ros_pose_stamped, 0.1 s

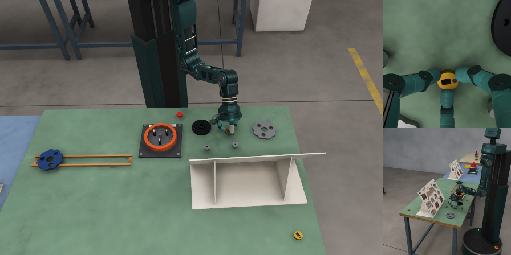R 401 -68 815, 0 0 -100, -81 58 0, 23, tips 0 -19 152, 18 10 152, -17 10 152. Base. Camera 924 -741 1859, -48 42 -77, 69 72 -4
pose: {position: {x: 0.4005, y: -0.0684, z: 0.8149}, orientation: {x: -0.458, y: 0.889, z: 0.000, w: 0.001}}
gripper: {position: 0.0230}
thumb: {thumb_x: 0.0000, thumb_y: -0.0188, thumb_z: 0.1518}
index: {index_x: 0.0181, index_y: 0.0105, index_z: 0.1519}
middle: {middle_x: -0.0171, middle_y: 0.0098, middle_z: 0.1520}
base: {forward: 0.0000, left: 0.0000, turn_left: 0.000}

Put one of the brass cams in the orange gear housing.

pose: {position: {x: 0.4015, y: -0.0684, z: 0.8313}, orientation: {x: -0.458, y: 0.889, z: 0.000, w: 0.002}}
gripper: {position: 0.0080}
thumb: {thumb_x: 0.0000, thumb_y: -0.0119, thumb_z: 0.1490}
index: {index_x: 0.0089, index_y: 0.0049, index_z: 0.1475}
middle: {middle_x: -0.0081, middle_y: 0.0044, middle_z: 0.1475}
base: {forward: 0.0002, left: 0.0000, turn_left: 0.001}
